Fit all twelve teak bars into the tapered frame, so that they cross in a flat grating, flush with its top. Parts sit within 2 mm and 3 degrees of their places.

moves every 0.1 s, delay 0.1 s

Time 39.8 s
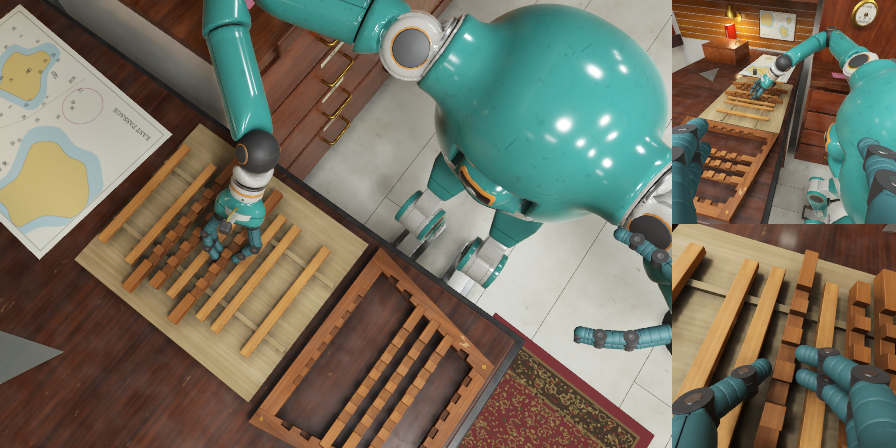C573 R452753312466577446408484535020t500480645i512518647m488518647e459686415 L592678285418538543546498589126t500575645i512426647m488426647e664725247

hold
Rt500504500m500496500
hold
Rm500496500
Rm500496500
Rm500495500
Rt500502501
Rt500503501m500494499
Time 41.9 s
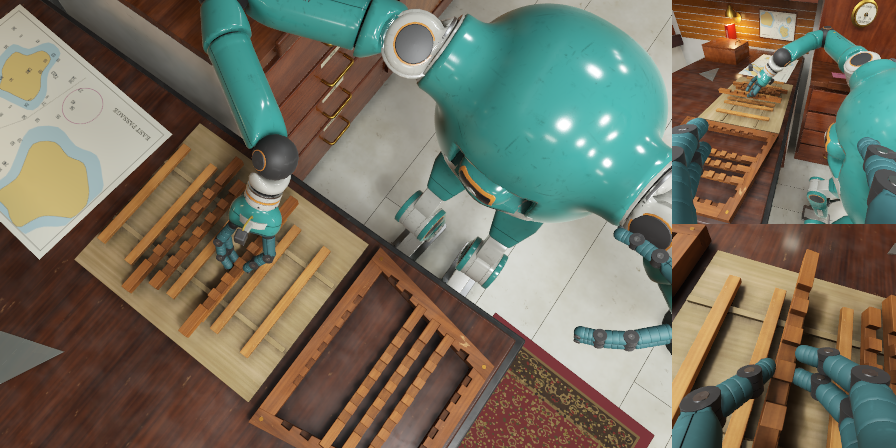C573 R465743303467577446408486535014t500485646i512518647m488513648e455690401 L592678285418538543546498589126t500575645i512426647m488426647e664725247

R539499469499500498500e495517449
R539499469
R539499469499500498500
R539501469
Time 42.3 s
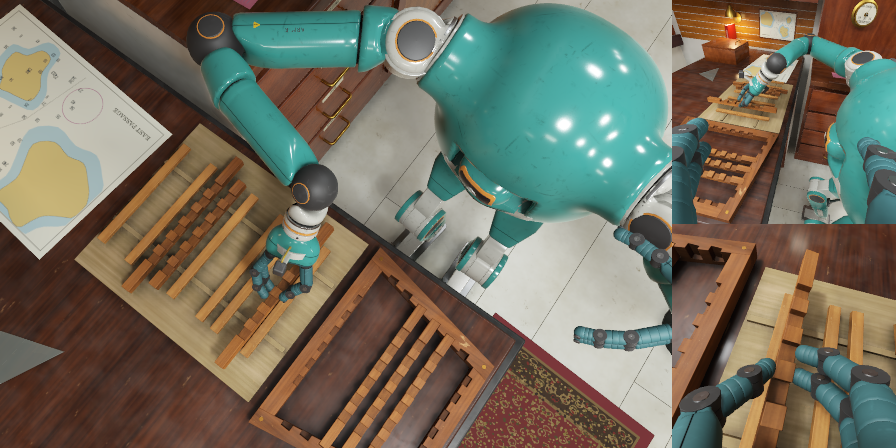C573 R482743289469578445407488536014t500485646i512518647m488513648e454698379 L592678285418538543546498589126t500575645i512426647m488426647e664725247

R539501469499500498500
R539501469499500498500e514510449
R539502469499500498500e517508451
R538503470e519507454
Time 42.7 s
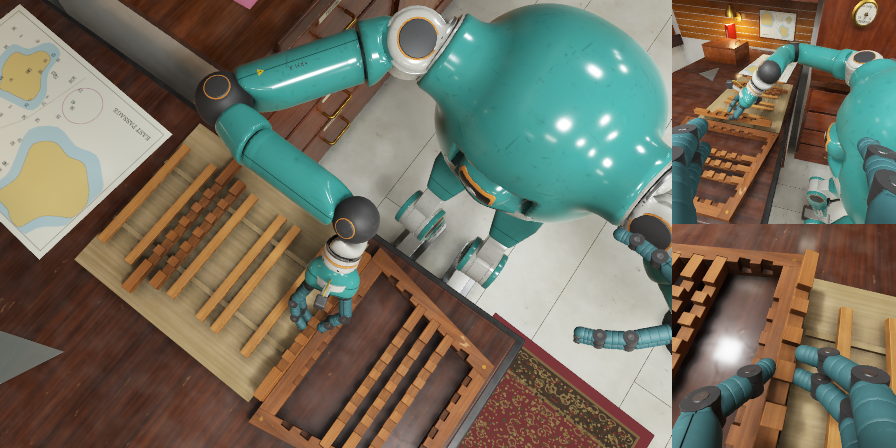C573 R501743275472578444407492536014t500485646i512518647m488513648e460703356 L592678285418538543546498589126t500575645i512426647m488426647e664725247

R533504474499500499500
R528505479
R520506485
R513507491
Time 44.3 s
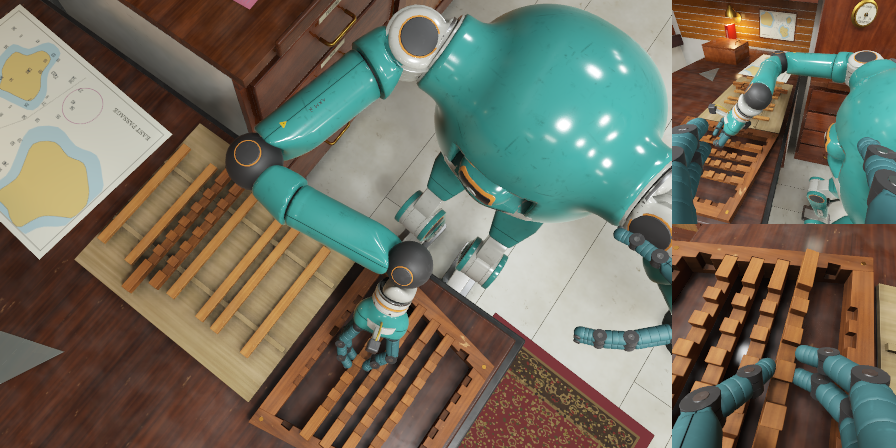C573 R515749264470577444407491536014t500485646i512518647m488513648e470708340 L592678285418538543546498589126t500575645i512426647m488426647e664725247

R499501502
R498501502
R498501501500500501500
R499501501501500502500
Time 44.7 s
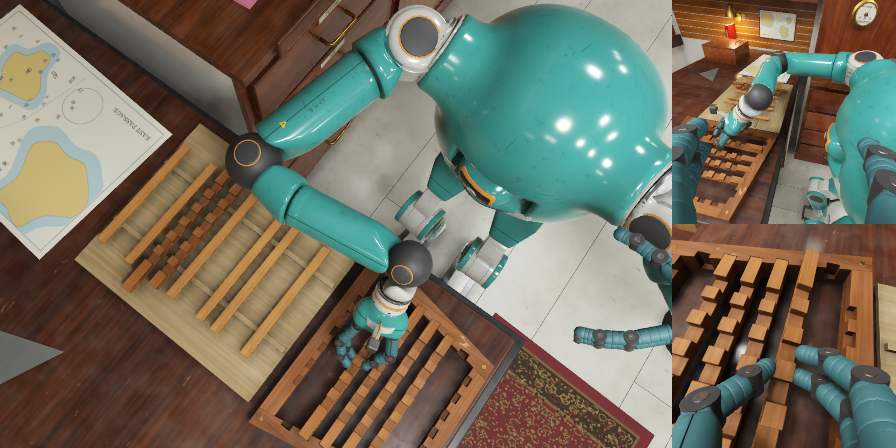C573 R515750264470577444407491536014t500485646i512518647m488513648e470708340 L592678285418538543546498589126t500575645i512426647m488426647e664725247

R500501500502500503500
R501503499504500505500
R502506499504500506500
R502507500503500505500
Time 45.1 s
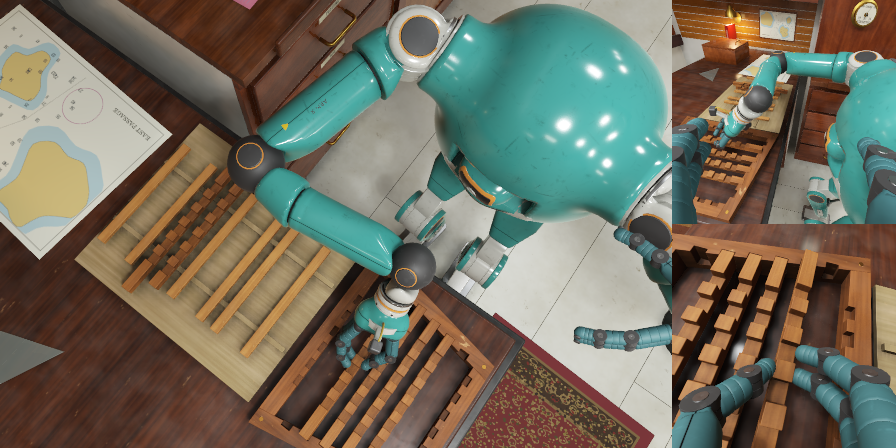C573 R515751264466577447408484536014t500484646i512518647m488513648e473707337 L592678285418538543546498589126t500575645i512426647m488426647e664725247

R501505500501500503500
hold
hold
hold
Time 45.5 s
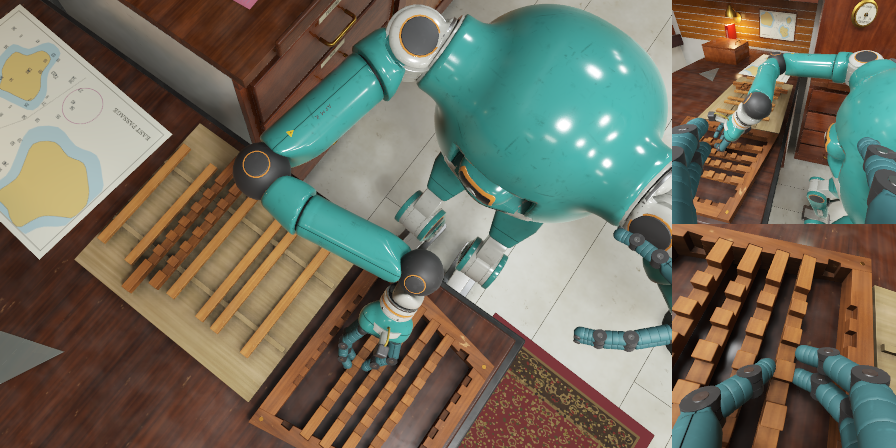C573 R515752264463577448409480535014t500484646i512518647m488513648e474708336 L592678285418538543546498589126t500575645i512426647m488426647e664725247

Rt500500499m500499500
R500498501t500499500m500499500
R499491502t500499500i500502500m500501500
R496484503t500498500i500503500m500503500
R486482510t500498500i500502500
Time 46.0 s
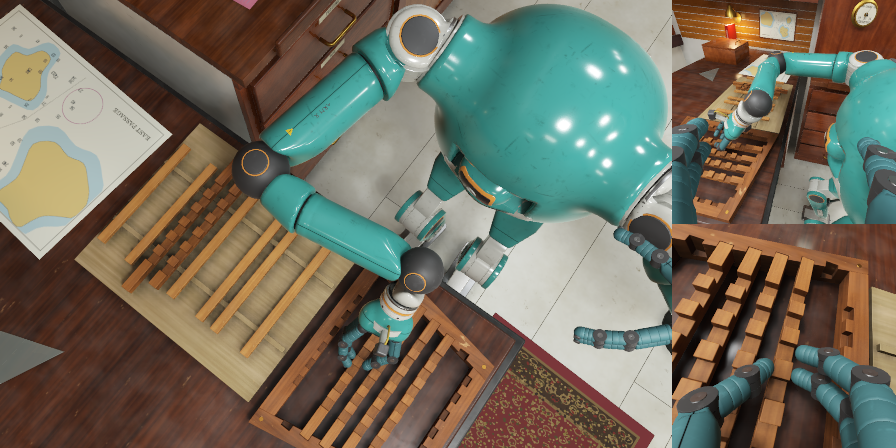C573 R514749265463577448409480535017t500483646i512519647m488514648e473706336 L592678285418538543546498589126t500575645i512426647m488426647e664725247

R475485519i500499500m500505499
R466490527
R461494531m500502499
R460496532500500499500
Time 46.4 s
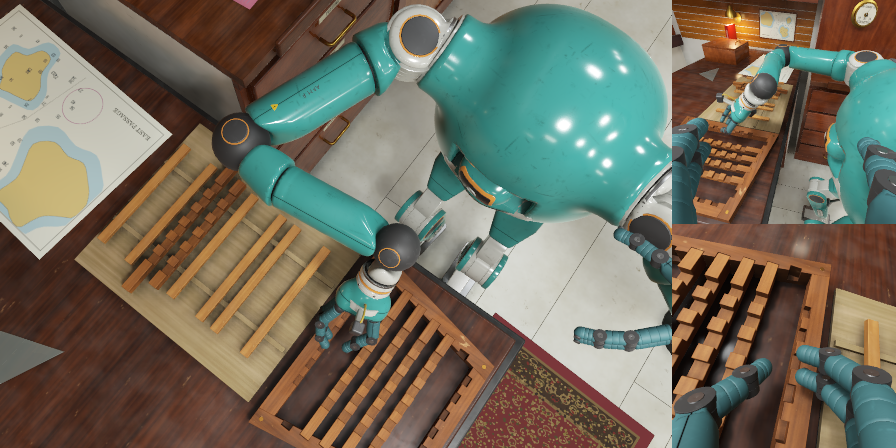C573 R501744275463577447409480535020t500481646i512519647m488518647e462702351 L592678285418538543546498589126t500575645i512426647m488426647e664725247

R460498532
R460500532
R459500532
R460500531e492483558
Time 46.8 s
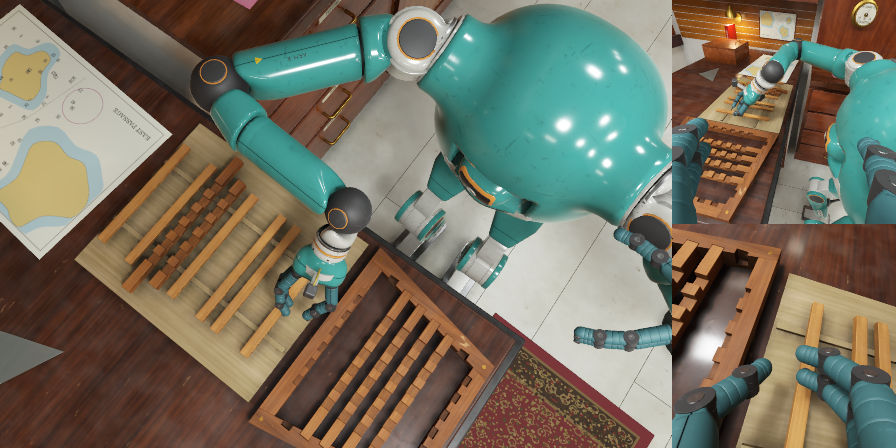C573 R483744289464577447408481535020t500481646i512518647m488518647e454698376 L592678285418538543546498589126t500575645i512426647m488426647e664725247

R460500531500500499500e497480560
R460500532e503480557
R460500532
R460501532
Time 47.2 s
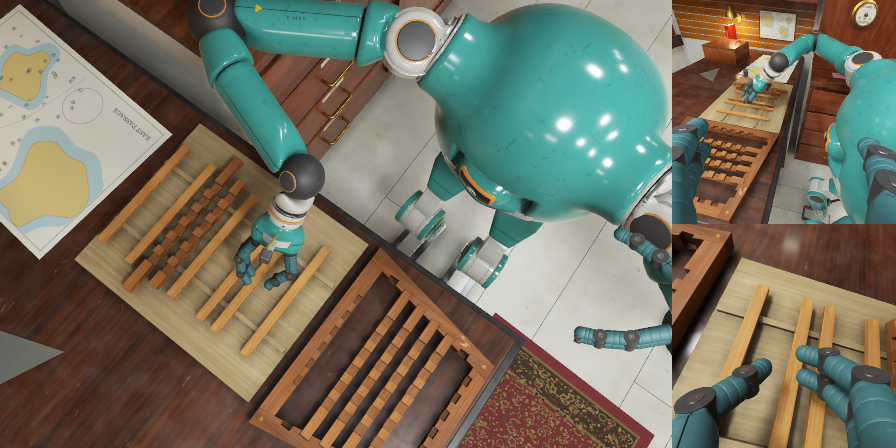C573 R465744302464577447408482535020t500481646i512518647m488518647e455689401 L592678285418538543546498589126t500575645i512426647m488426647e664726247

R459500532499500500500
R460501532
R461502531
R465504527
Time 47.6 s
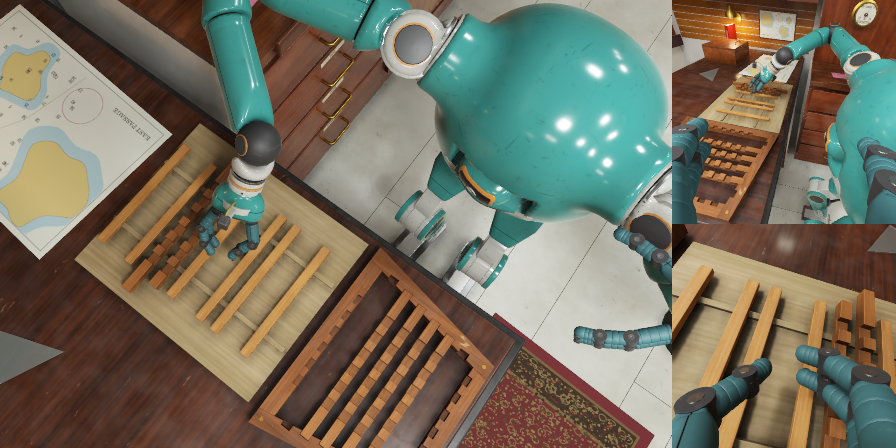C573 R446744317464577446408482535020t500481646i512518647m488518647e461680419 L592678285418538543546498589126t500575645i512426647m488426647e664726247

R471505522
R479507516
R487508511
R493505506
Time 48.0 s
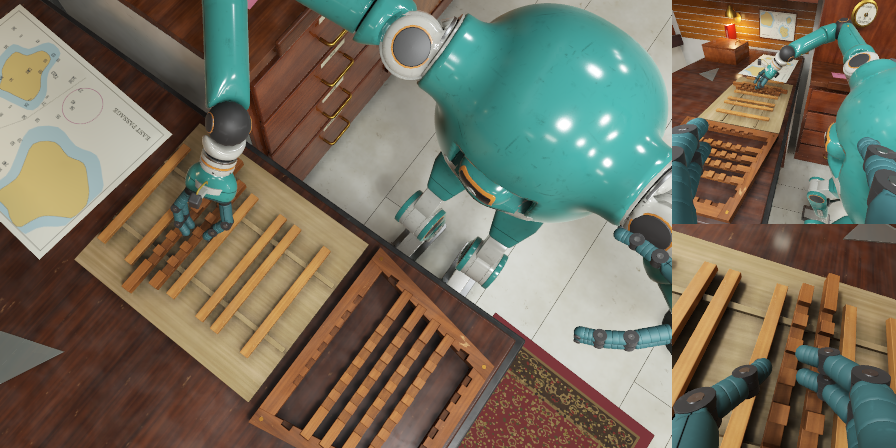C573 R438747323465577446408482535020t500481646i512518647m488518647e465676425 L592678285418538543546498589126t500575645i512426647m488426647e664725247

hold
hold
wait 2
R501505499t500501500m500499500
R501510499500500499500t500505498i500497499m500497499
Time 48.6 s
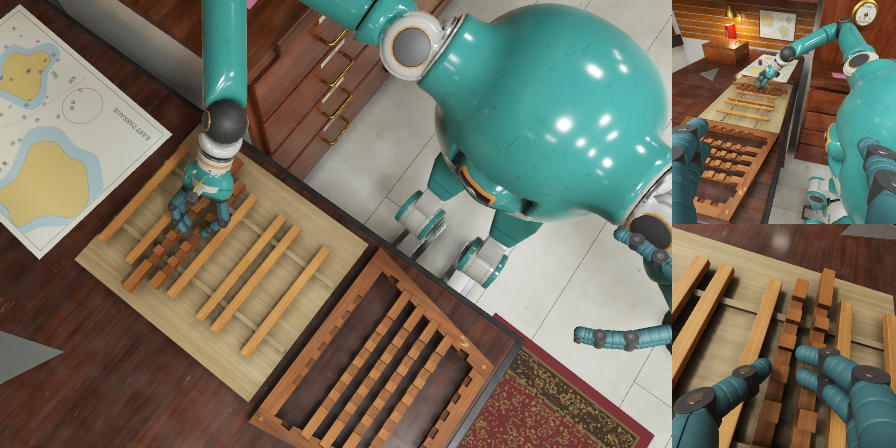C573 R437748323464577447408482535020t500481646i512518647m488518647e465677424 L592678285418538543546498589126t500575645i512426647m488426647e664725247

R500510499t500502500i500498500m500498500
R500506500t500504499i500497499m500497499
R501504499t500506498i500495499m500495499
R502504498t500499500i500499500m500500501
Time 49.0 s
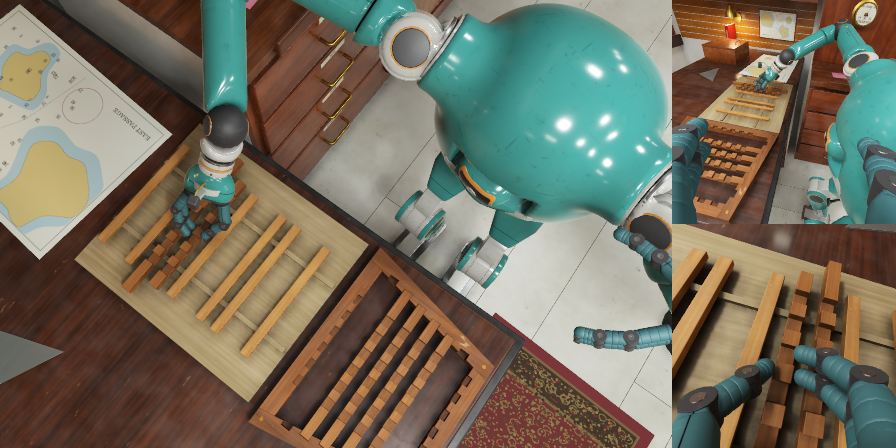C573 R437751323465577447408483535014t500484645i512516646m488516646e464678424 L592678285418538543546498589126t500575645i512426647m488426647e664725247

R503504498i500501501m500501501
R503504498i500502501
hold
hold
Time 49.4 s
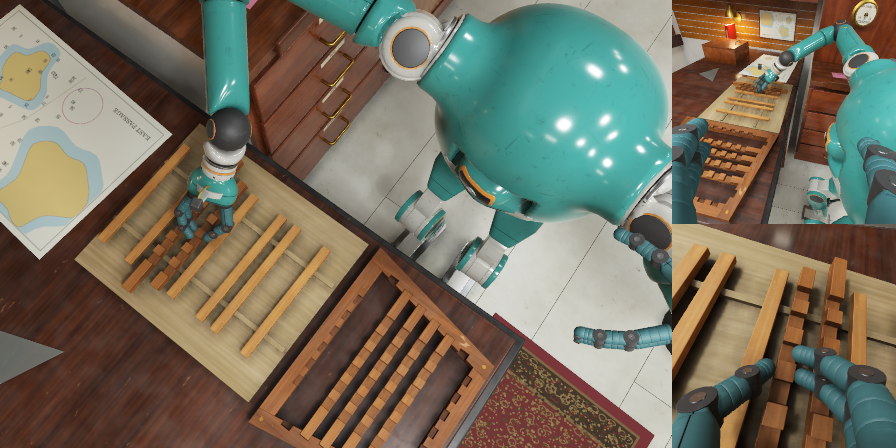C573 R439753322465577447408483535016t500483645i512516647m488516647e463679423 L592678285418538543546498589126t500575645i512426647m488426647e664725247

R500500500
hold
Rt500503500m500497499
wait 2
Rt500504500m500496500
Rt500505500m500495500
Rt500505500
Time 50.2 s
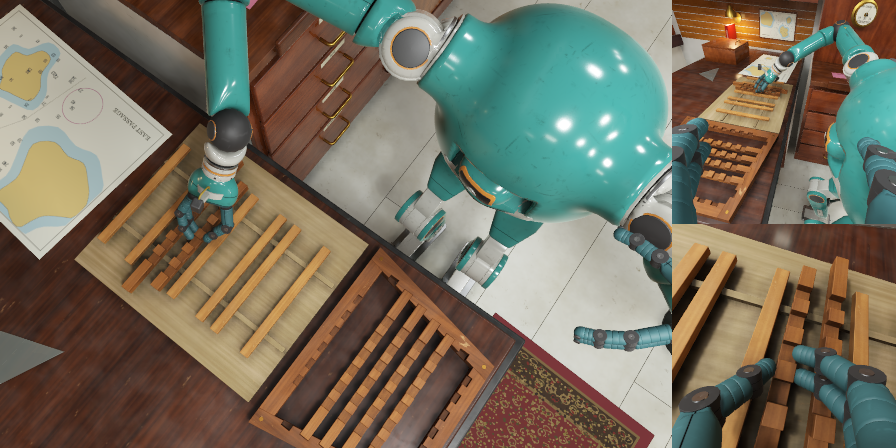C573 R439753322465577447408483535013t500485646i512516647m488515648e463679423 L592678285418538543546498589126t500575645i512426647m488426647e664725247

Rt500505499m500493498
Rt500505498
hold
hold
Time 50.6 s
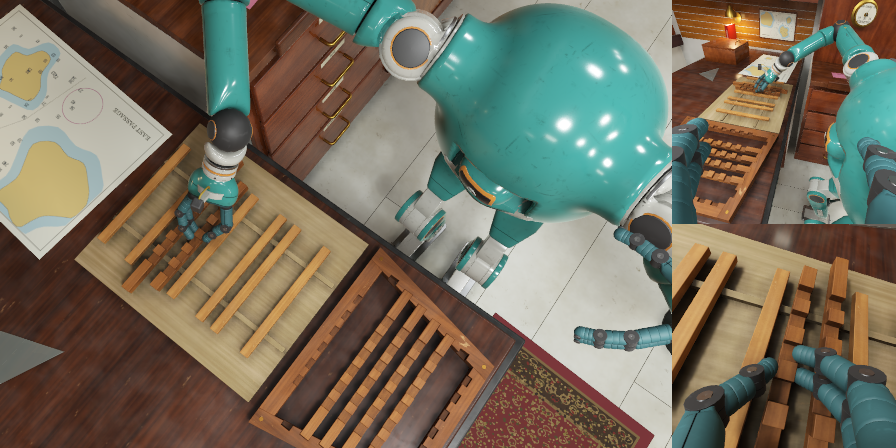C573 R439753322465577447408483535012t500486646i512516647m488515648e463679423 L592678285418538543546498589126t500575645i512426647m488426647e664725247

R500493500
R501484498
R509479492
R519481485
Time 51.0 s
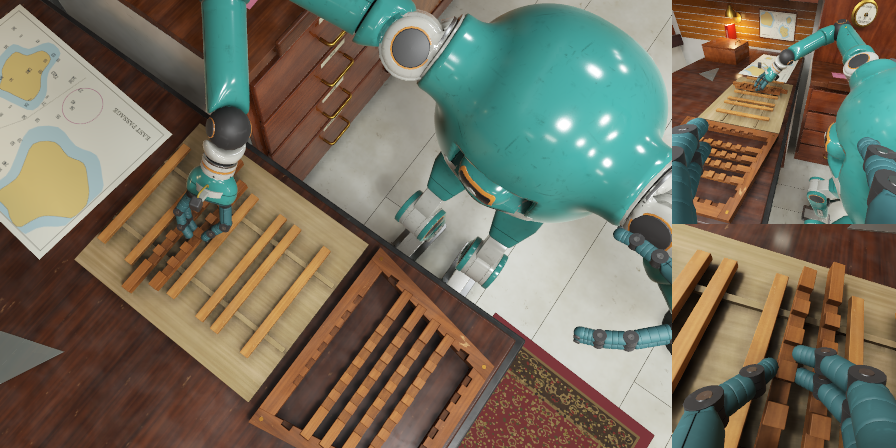C573 R439748321465577447408483535012t500486646i512516647m488515648e464678423 L592678285418538543546498589126t500575645i512426647m488426647e664725247

R530486477
R537492471e486513473
R541496468499500499500e484516465
R542498467
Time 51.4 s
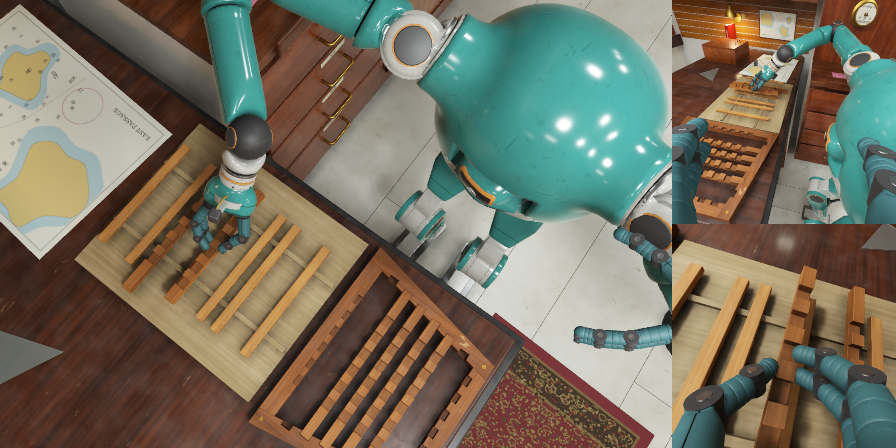C573 R453743311465577446408483535012t500486646i512516647m488515648e458683413 L592678285418538543546498589126t500575645i512426647m488426647e664725247

R541500468499500499500
R542500467500500498500
R542500467500500498500
R542500467
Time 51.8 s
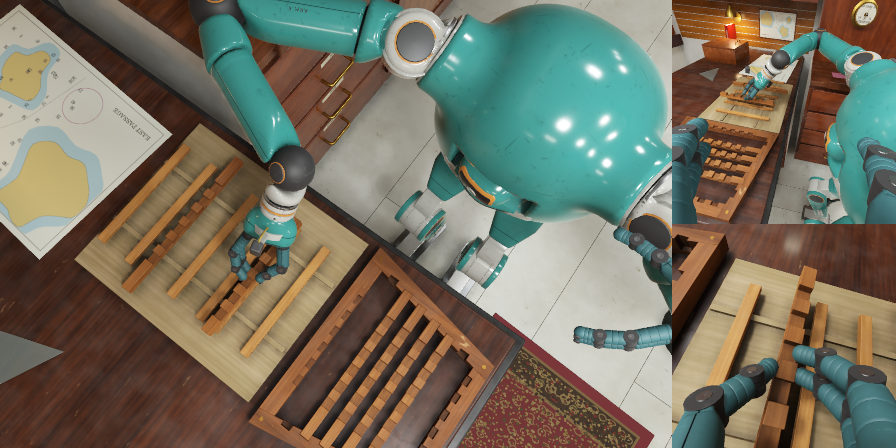C573 R472743297467577446408485535012t500486646i512516647m488515648e454693391 L592678285418538543546498589126t500575645i512426647m488426647e664725247

R542500467499500499500e501516443
R542500467e506512442
R541500468499500499500e511511444
R542500468e516510444
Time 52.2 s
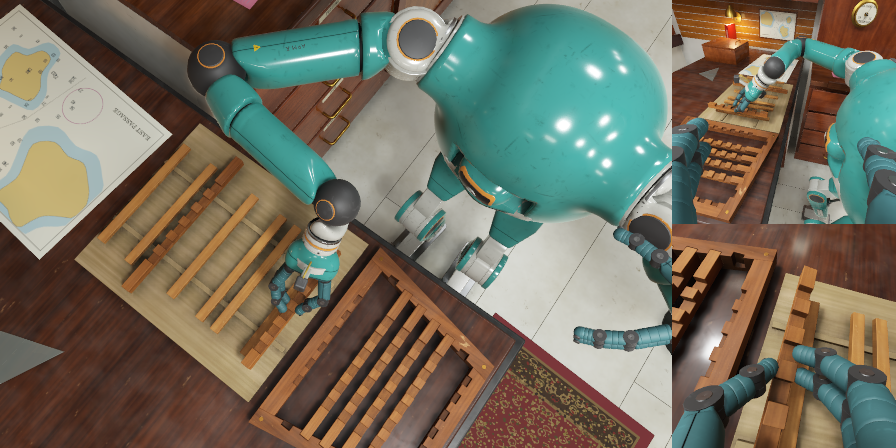C573 R490743283468577445407487536012t500486646i512516647m488515648e456699366 L592678285418538543546498589126t500575645i512426647m488426647e664725247

R541500468499500499500
R542500467
R542500467500500498500
R542500468
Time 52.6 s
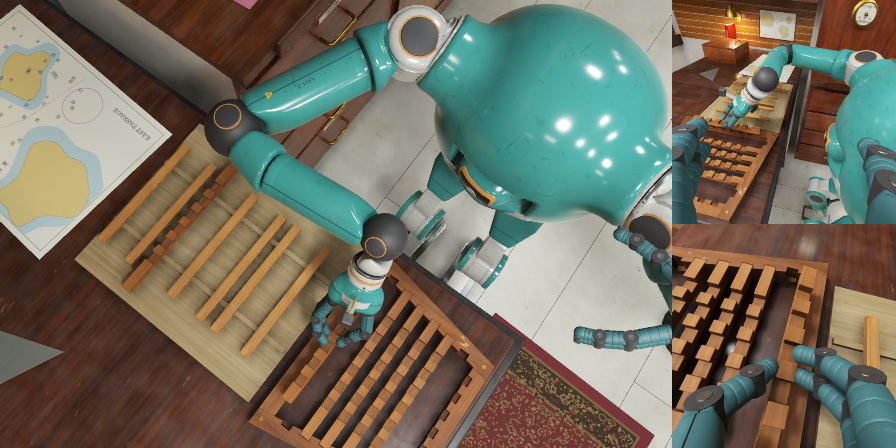C573 R509743270469577445407489536012t500487646i512516647m488515648e467703343 L592678285418538543546498589126t500575645i512426647m488426647e664725247

R541500468499499499500
R541500467498499499500
R541501468
R540503469499500499500
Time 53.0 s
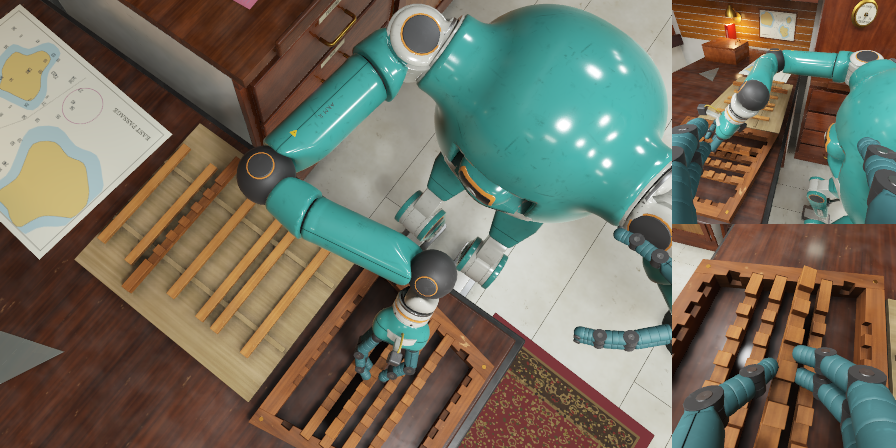C573 R529743254471578444407491536012t500487646i512516647m488515648e482704326 L592678285418538543546498589126t500575645i512426647m488426647e664725247

R536503472
R530504477
R522506483
R514507489
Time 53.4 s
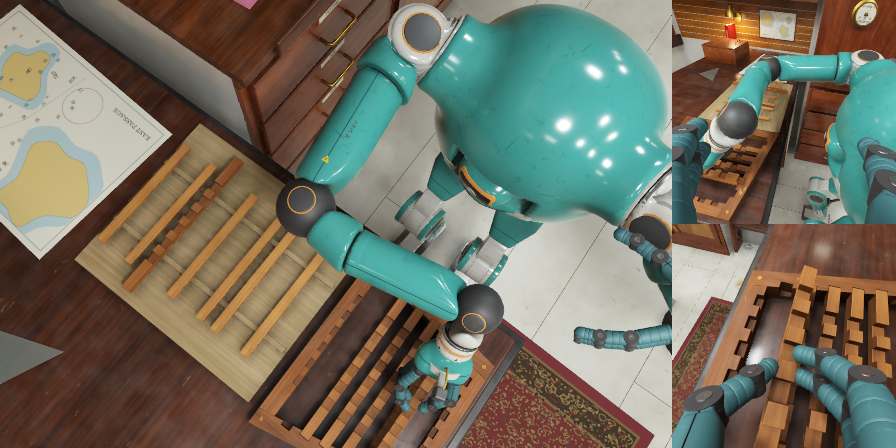C573 R543745244471578444407491536012t500487646i512516647m488515648e496705317 L592678285418538543546498589126t500575645i512426647m488426647e664725247

R507504495
hold
R500500500
hold
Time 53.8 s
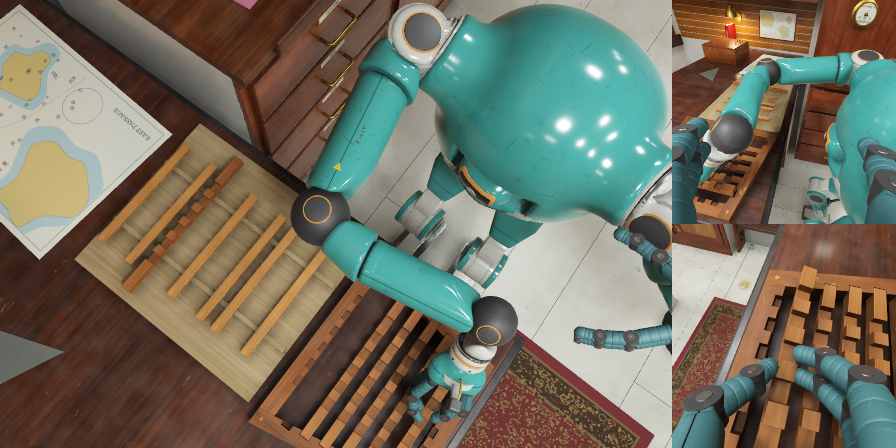C573 R545746243472578444407492536012t500487646i512516647m488515648e498705316 L592678285418538543546498589126t500575645i512426647m488426647e664725247

hold
R500502500
R501505501501500501500
R501505501
R501504500
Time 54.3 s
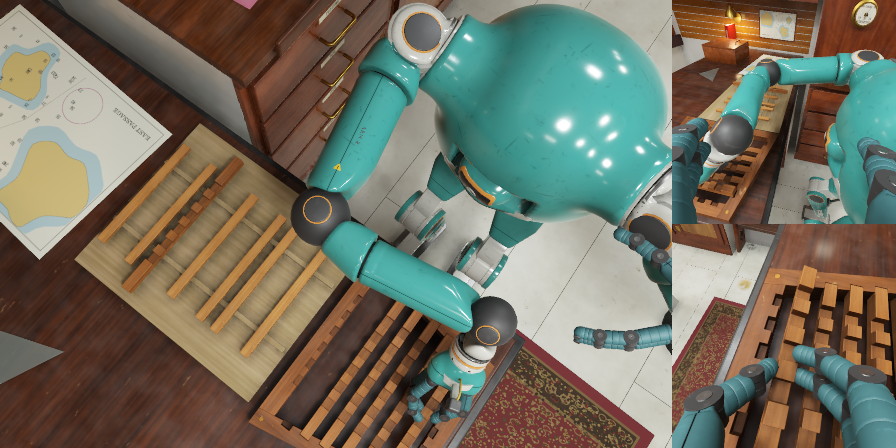C573 R545748243471578444407491536012t500487646i512516647m488515648e498706316 L592678285418538543546498589126t500575645i512426647m488426647e664725247

R500503499
R499502499499500501500
R499501500
R500502501
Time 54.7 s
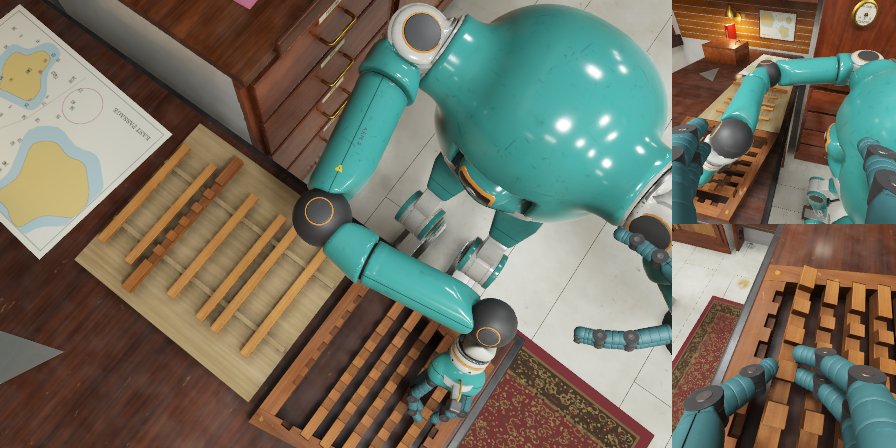C573 R545749243470577444407490536012t500487646i512516647m488515648e498706316 L592678285418538543546498589126t500575645i512426647m488426647e664725247

R499502501
R499501502
R499500502500500501500
R499500501
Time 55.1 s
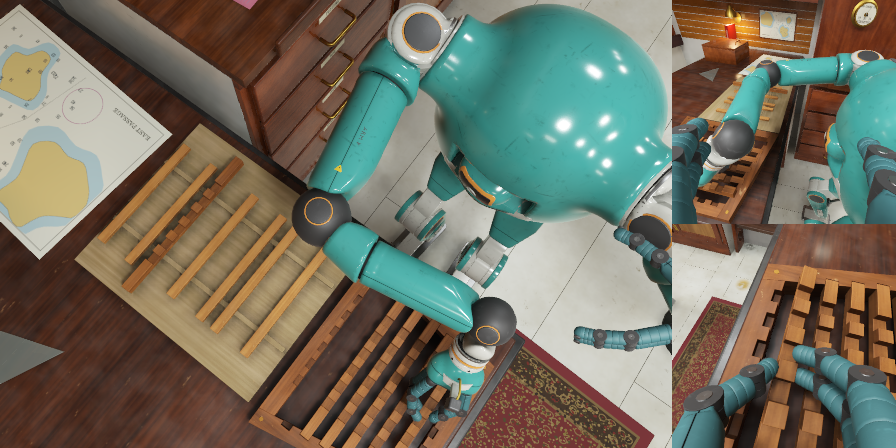C573 R544749243470577444407490536012t500487646i512516647m488515648e498706316 L592678285418538543546498589126t500575645i512426647m488426647e664725247

R500501500502500503500
R501503499504500506500
R502507499504500506500
R502508499503500505500
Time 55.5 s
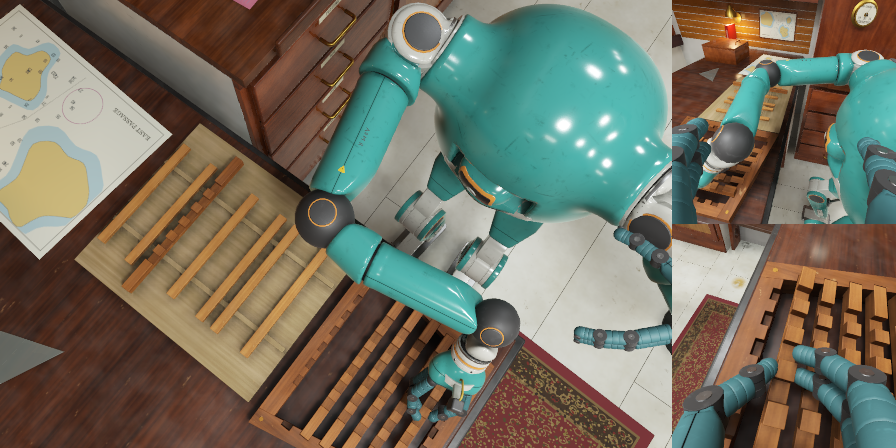C573 R545750243465577446408483535012t500486646i512516647m488515648e501706314 L592678285418538543546498589126t500575645i512426647m488426647e664725247

R501505500
hold
hold
Rt500500499m500499499
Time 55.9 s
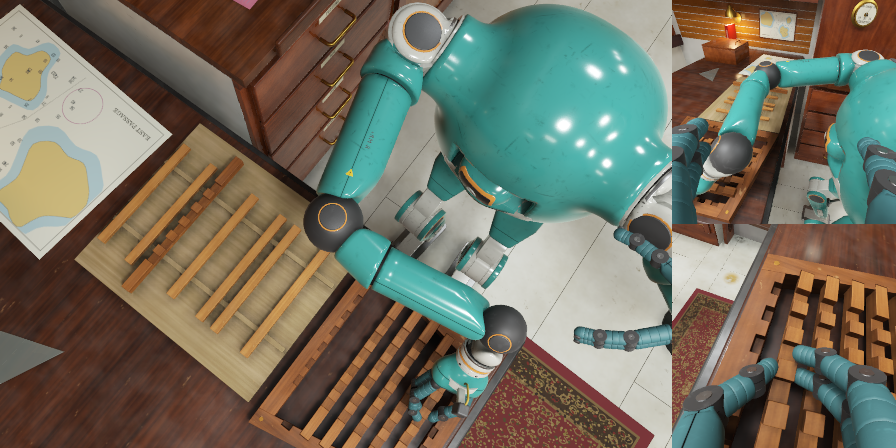C573 R545752243463577447409480535012t500486646i512516647m488515648e503706314 L592678285418538543546498589126t500575645i512426647m488426647e664725247

Rt500501500m500499500
Rt500499500i500502500m500501500
Rt500498500i500503500m500503500
Rt500496500i500505500m500504500
R500500500500500501500i500502500
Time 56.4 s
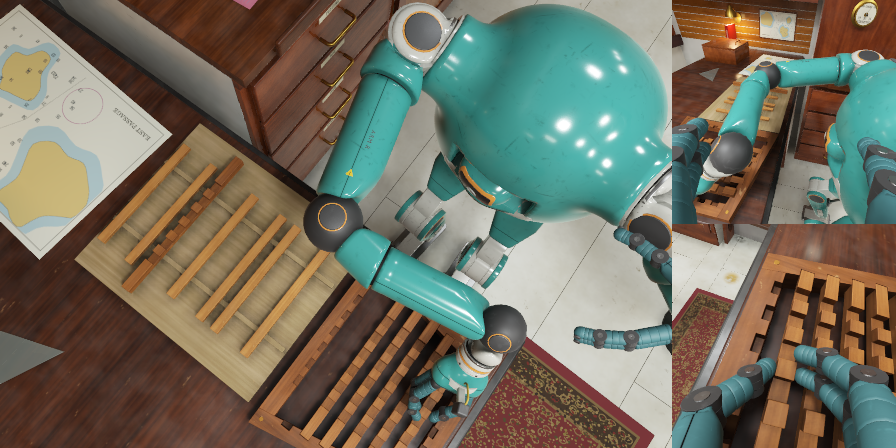C573 R545752243463577448409480535017t500484646i512518647m488518648e503706314 L592678285418538543546498589126t500575645i512426647m488426647e664725247

Rt500496500i500499500m500503500
Rt500498500i500499500m500501499
R499496500t500498500i500499500
R498487501t500498500
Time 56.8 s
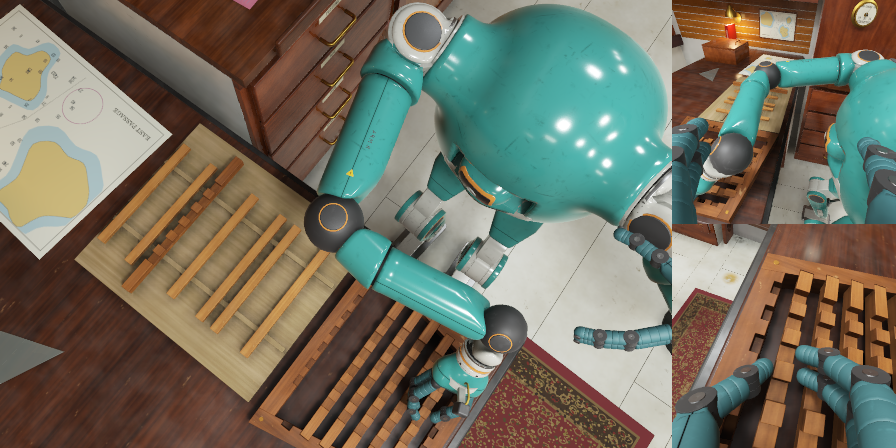C573 R545751243462576448409479535021t500481646i512518647m488519647e503705314 L592678285418538543546498589126t500575645i512426647m488426647e664725247

R491482507
R480484516t500500499m500499500
R470489523t500501500
R463493528500500499500t500501500
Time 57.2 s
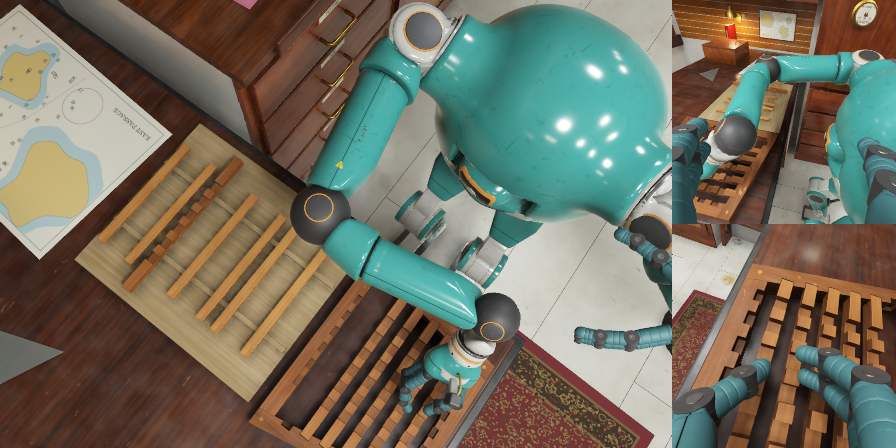C573 R535744250463576447409479535021t500481645i512518647m488519647e494702318 L592678285418538543546498589126t500575645i512426647m488426647e664725247

R460496531
R459498532
R459499532
R459500532501500499500
